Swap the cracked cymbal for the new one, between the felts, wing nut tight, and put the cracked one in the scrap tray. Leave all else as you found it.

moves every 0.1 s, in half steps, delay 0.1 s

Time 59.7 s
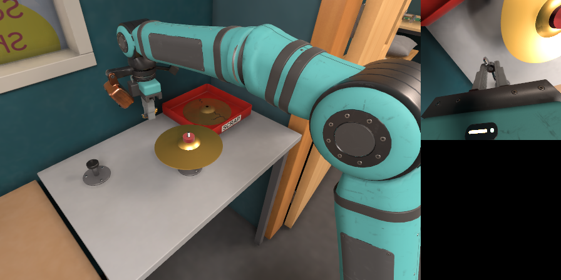C540 R463612409499600500559501419017

R607470427500436497500
R607474426499436499500
R608474426499438498500
R594486436500446500500
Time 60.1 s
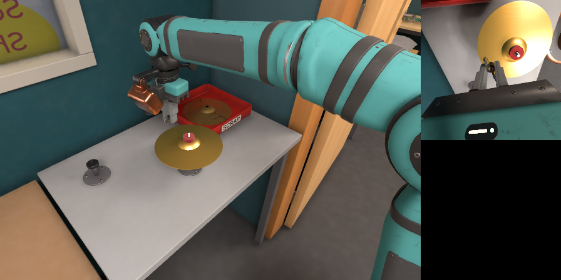C540 R480608397500600500584500446017

R568508453500460500500
R538522473
R517520489499490498500
hold
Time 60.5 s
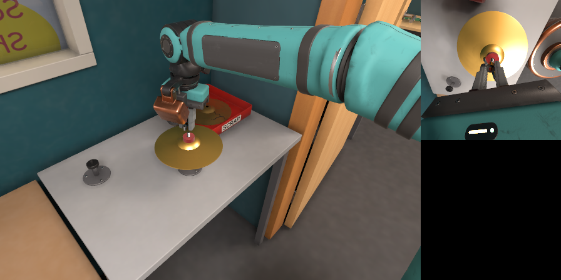C540 R491609390500600500594500466017

hold
hold
R501506497
R501516497
R501524497
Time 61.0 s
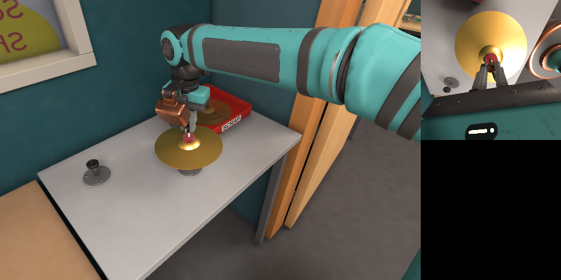C540 R492610390500600500594500466017

R501526497
R501518497
hold
hold
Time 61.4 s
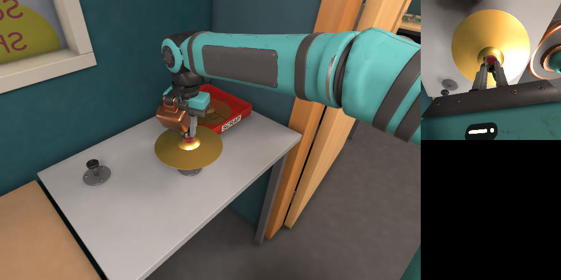C540 R492614390500600500594500466017

R501500497500546500500
R501500497500594500500
R501500497500630500500
R501500497500644500500
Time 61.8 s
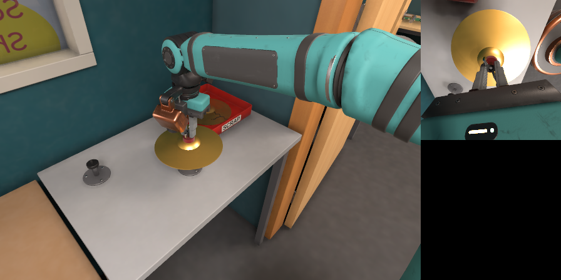C540 R492614390500600500580500440017

R500500497500646500500
R501500498500648500500
R501500498500648500500
R500500498502648500500
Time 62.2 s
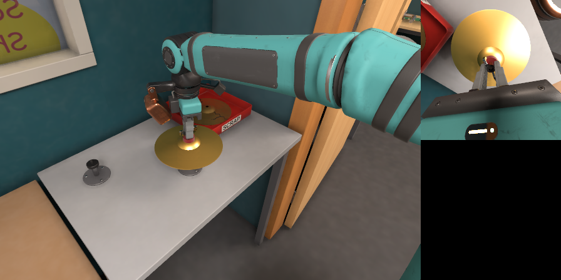C540 R492614390500600500510500401017

R502500498502648500500
R502500498502640500500
R501498497500602500500
hold
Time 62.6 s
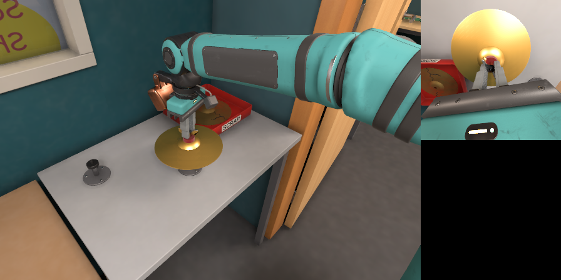C540 R492614390500600500442500419017

hold
hold
R501498496500502500500
hold
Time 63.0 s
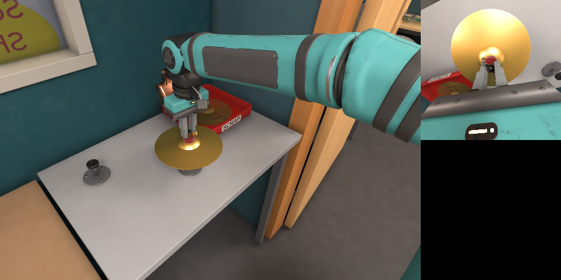C540 R492614390500600500424500435017

hold
R501498496500500500540
R501498496500500500540
R501498496500500500540
R501498496500500500540
R501498496500500500540
R501498496500500500540
R500498497500500500540
R501498498500500500520
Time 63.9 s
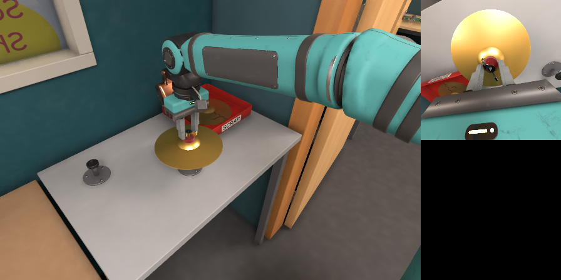C540 R492614389500600500424500435055

hold
hold
R503498481500492500500
R504498449500478500500
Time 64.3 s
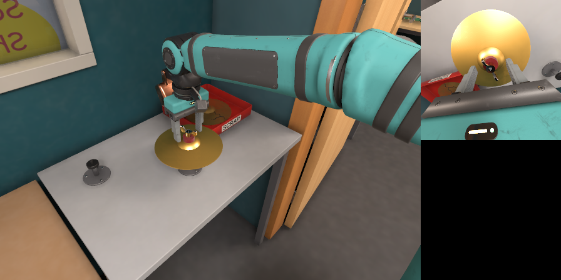C540 R492615389500600500424500435064

R503496426500464500500
R497496421500456500500
R482496436500454500500
R465500459500454500500
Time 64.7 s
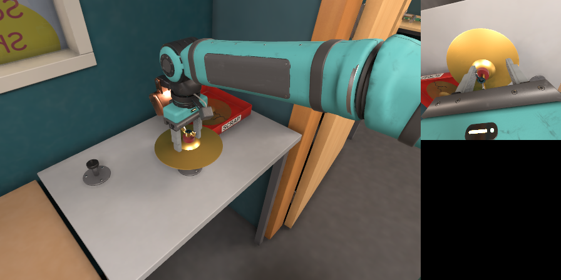C540 R491615378500600500440500420065

R454498482500454500500
R451498505500452500500
R460498527500452500500
R477498541500452500500
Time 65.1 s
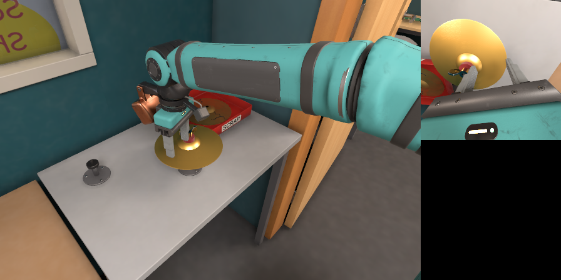C540 R484615377500600500464500407064

R506498549500454500500
R535496546501454502500
R558498536500454502500
R576496520500454502500
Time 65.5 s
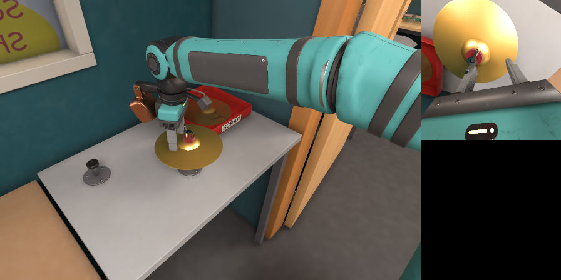C540 R487615385500600500490500400064

R580498498500452500500
R577498480500452500500
R559496462500454498500
R536498452500454498500
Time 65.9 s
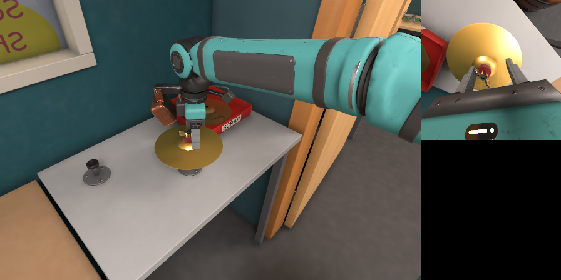C540 R499615383499600500518500402064

R505498448500454498500
R479498454500454500500
R460498466500454500500
R451498487500454500500
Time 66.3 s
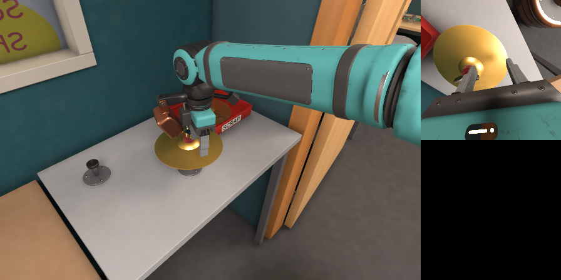C540 R499615377500600500540500408064

R455498512500452500500
R468498537500452500500
R488496554499452502500
R512498567499454502500
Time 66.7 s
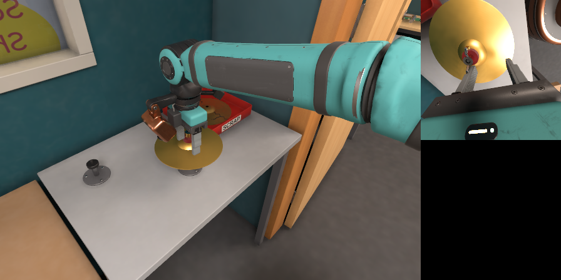C540 R492615380500600500566500425064

R536496566500454500500
R555498558500454500500
R564498540501454502500
R566498517501454502500
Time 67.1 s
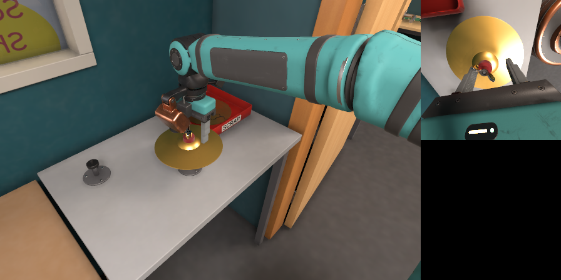C540 R497615390500600499582500442064

R557496491502454499500
R541498467502454499500
R519498453502452499500
R495496446500452500500
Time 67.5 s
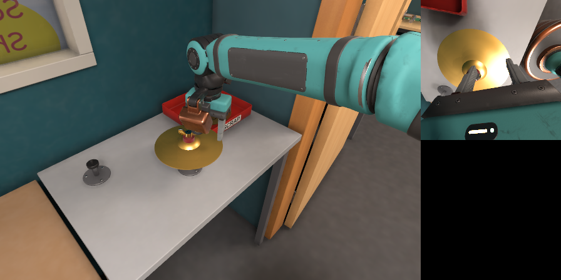C540 R506615389499600500594500466064

R475498456499452498500
R458498473500454498500
R449498499500454500500
R449498528500454500500
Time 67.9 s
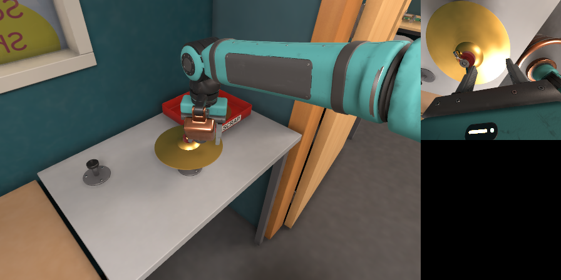C540 R501615383500600500600500495064

R456498552500452500500
R471498569500452500500
R479498554500462502500
R478498513500476502500
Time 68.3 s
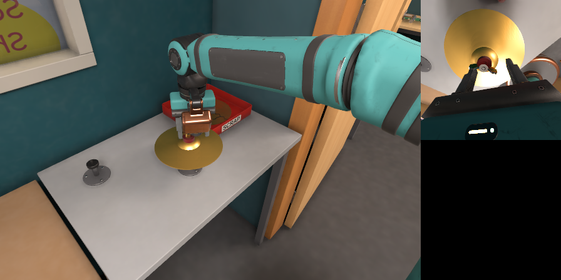C540 R495615391500600500598500520064

R478498479
hold
R492496483
hold
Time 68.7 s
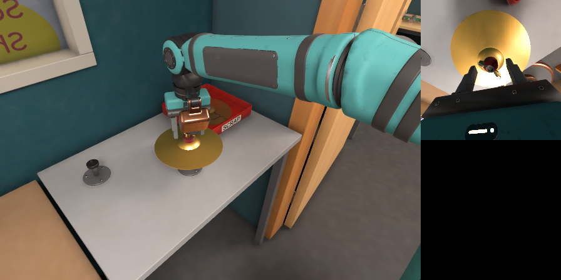C540 R492615390500600500596500527064

hold
hold
R502496499500500500460
R502496499500500500460
R501498498500500500460
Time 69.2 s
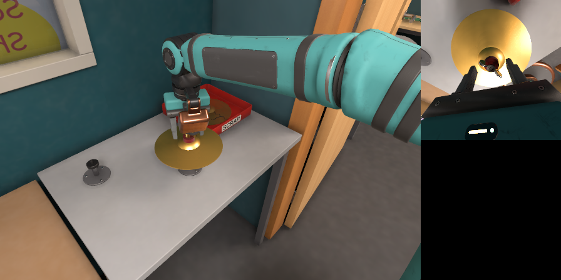C540 R492615390500600500596500527061

R501498498500500500461
hold
hold
R501498498500504500500
R501498498500522500500
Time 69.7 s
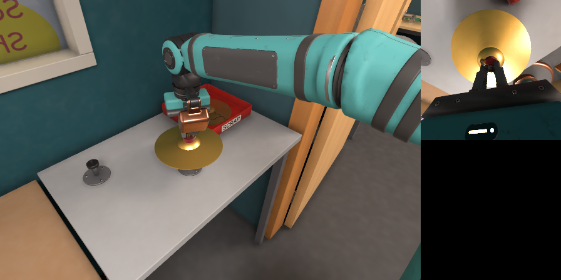C540 R492615390500600499596500527017

R501498498500546500500
R500498498500578500500
R500498498500604500500
R500498498500620500500
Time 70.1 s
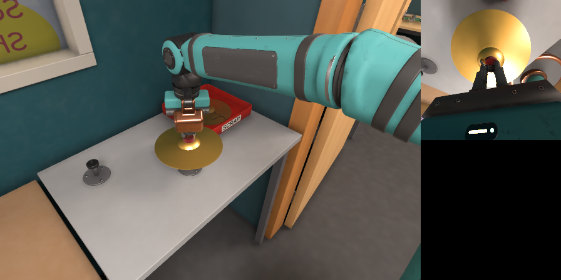C540 R492615390500600499600500505017

R500498498500626500500
R499498498500628500500
R501498497500630500500
R500498497500630500500
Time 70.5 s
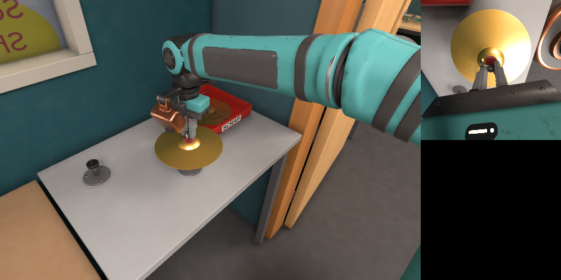C540 R492615390500600500574500433017

R500498497500630500500
R499498497500630500500
R501498498500630500500
R500498498500630500500
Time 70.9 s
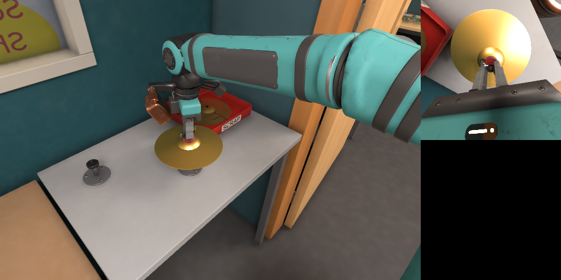C540 R492615390500600500518500402017

R500498498500630500500
R500498498500630500500
R501498497502624499500
R501498497502590499500
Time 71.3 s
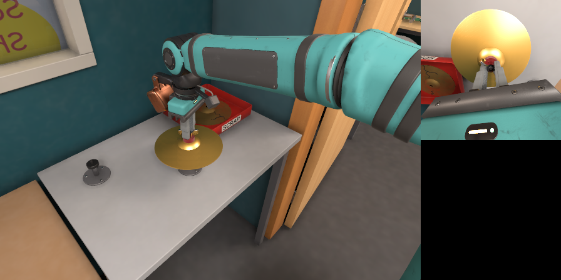C540 R492615390500600500439500420017

hold
R500498497500518500500
hold
hold
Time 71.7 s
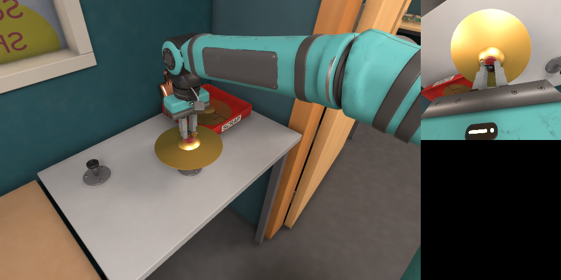C540 R492615390500600500419500442017

hold
R500498497500546500500
R500498497500584500500
R499498497500582500500
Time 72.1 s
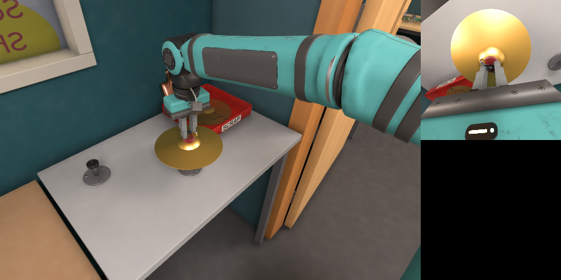C540 R492615390500600500412500452017

R501498498500550500500
hold
hold
hold
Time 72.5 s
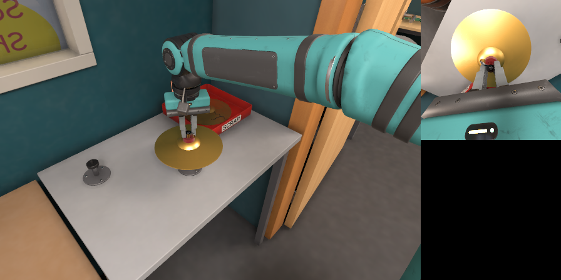C540 R492615390500600500402500479017

hold
R501498496500546500500
R501498496500584500500
R501498496500582500500
R500496498500550500500
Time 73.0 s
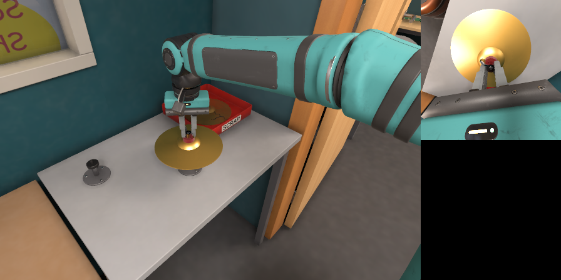C540 R492615390500600500400500506017

hold
hold
hold
hold
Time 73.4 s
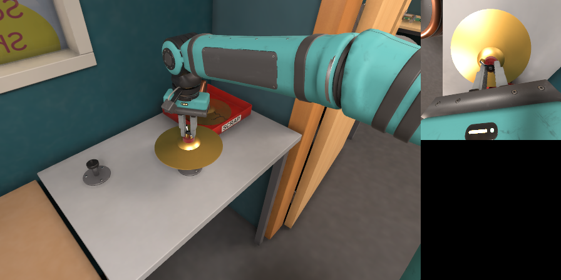C540 R492615390500600500402500519017

R500498498500548500500
R500498498500586500500
R501498498500586500500
R501498496500562500500
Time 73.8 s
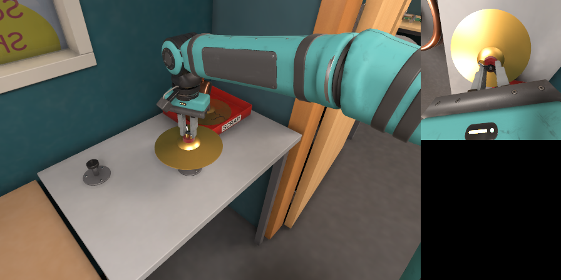C540 R492615390500600500408500540023

hold
hold
hold
hold
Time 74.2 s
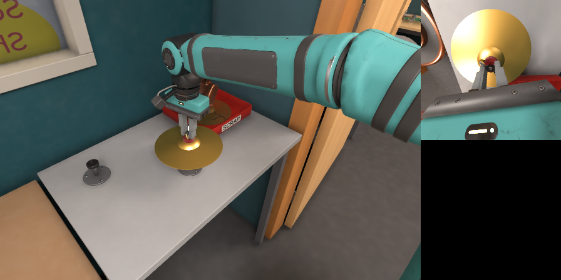C540 R492615390500600500417500555018

R501498497500506500540
R501496497500506500540
R501496497500504500540
R501496497500502500540
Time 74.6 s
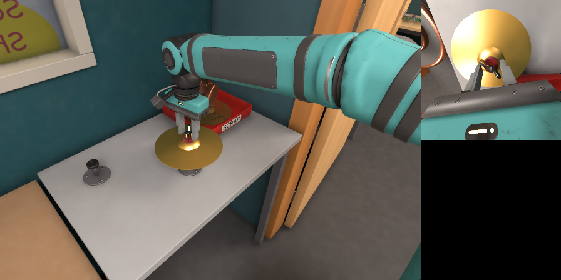C540 R492615390500600500418500557050

R502498499500502500540
R502498499500500500538
hold
hold
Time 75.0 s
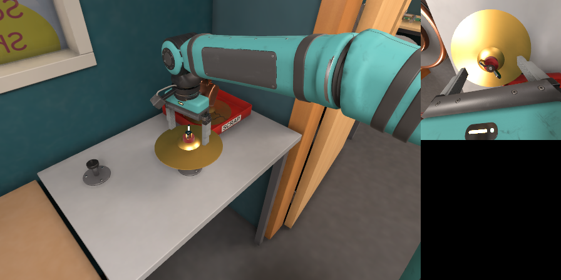C540 R492615390500600500418501557110

R500482497
R500454497
R500420497
R500392497
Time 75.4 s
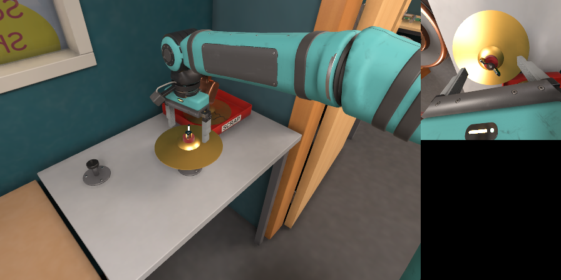C540 R492611390500600499418501557110

R500378497
R500374497
R502388496
R502410496
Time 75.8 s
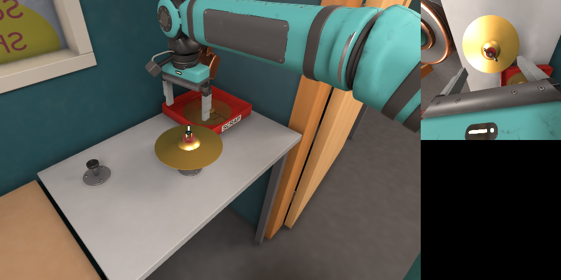C540 R492592390500600500418500557110

R500440497
hold
R502486499
hold
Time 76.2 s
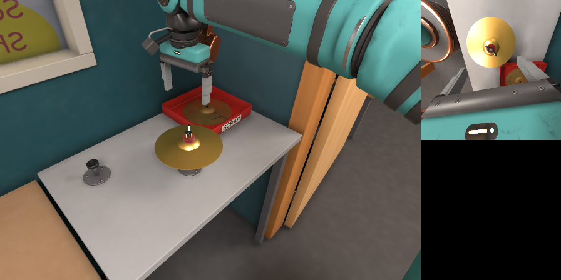C540 R492583390500600500418500557110

hold
R500498497
hold
hold
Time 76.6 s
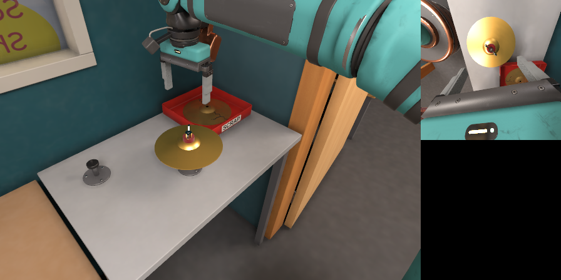C540 R492582390500600500418501557110

hold
R500498497
hold
hold
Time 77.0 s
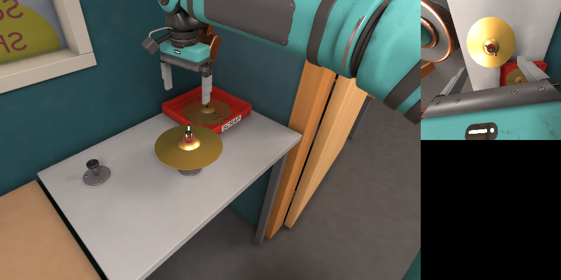C540 R492583390500600500418501557110

done
